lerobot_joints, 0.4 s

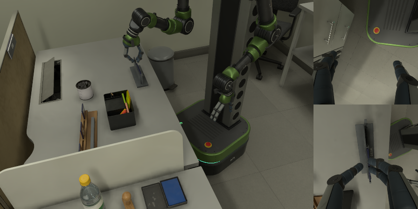R joints -7 -7 129 -17 -89 -156, 430 -208 871, -6 2 -100, -92 38 7, 11, tips 0 -15 145, 12 13 147, -12 13 147. L joints 0 -35 103 0 -98 0, 167 221 606, 17 0 -98, -98 0 -17, 126, tips 0 75 145, 12 -74 147, -12 -74 147. Torso joints 589. Base. Camera 1100 908 1649, -44 -62 -65, -79 61 -5
{"right_j1.pos": -6.6, "right_j2.pos": -7.4, "right_j3.pos": 128.6, "right_j4.pos": -16.7, "right_j5.pos": -88.7, "right_j6.pos": -155.7, "right_grip.pos": 8, "right_thumb_x.pos": 0.0, "right_thumb_y.pos": -14.5, "right_thumb_z.pos": 145.4, "right_index_x.pos": 11.5, "right_index_y.pos": 13.3, "right_index_z.pos": 146.8, "right_middle_x.pos": -11.5, "right_middle_y.pos": 13.2, "right_middle_z.pos": 146.7, "left_j1.pos": -0.1, "left_j2.pos": -35.1, "left_j3.pos": 102.9, "left_j4.pos": -0.1, "left_j5.pos": -97.8, "left_j6.pos": -0.1, "left_grip.pos": 100, "left_thumb_x.pos": 0.0, "left_thumb_y.pos": 75.2, "left_thumb_z.pos": 145.4, "left_index_x.pos": 11.5, "left_index_y.pos": -74.1, "left_index_z.pos": 146.5, "left_middle_x.pos": -11.5, "left_middle_y.pos": -74.1, "left_middle_z.pos": 146.5, "t1.pos": 588.5, "forward.pos": 0.0, "left.pos": 0.0, "turn_left.pos": 0.0}

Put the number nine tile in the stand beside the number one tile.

{"right_j1.pos": -2.6, "right_j2.pos": 7.9, "right_j3.pos": 113.7, "right_j4.pos": -15.4, "right_j5.pos": -88.4, "right_j6.pos": -157.1, "right_grip.pos": 12, "right_thumb_x.pos": 0.0, "right_thumb_y.pos": -16.7, "right_thumb_z.pos": 145.3, "right_index_x.pos": 11.5, "right_index_y.pos": 15.6, "right_index_z.pos": 146.8, "right_middle_x.pos": -11.5, "right_middle_y.pos": 15.5, "right_middle_z.pos": 146.7, "left_j1.pos": -0.1, "left_j2.pos": -35.1, "left_j3.pos": 102.9, "left_j4.pos": -0.1, "left_j5.pos": -97.7, "left_j6.pos": -0.1, "left_grip.pos": 100, "left_thumb_x.pos": 0.0, "left_thumb_y.pos": 75.2, "left_thumb_z.pos": 145.4, "left_index_x.pos": 11.5, "left_index_y.pos": -74.1, "left_index_z.pos": 146.5, "left_middle_x.pos": -11.5, "left_middle_y.pos": -74.1, "left_middle_z.pos": 146.5, "t1.pos": 588.5, "forward.pos": 0.0, "left.pos": 0.0, "turn_left.pos": 0.0}
